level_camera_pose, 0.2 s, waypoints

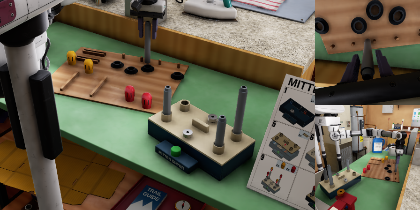R -21 652 1396, 0 100 0, -98 0 22, 35. Base. Camera 768, 1 56 83, 100 -2 0
R495663599500600500402500522035 B500500500

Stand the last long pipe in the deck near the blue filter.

R495663599500600500402500522000
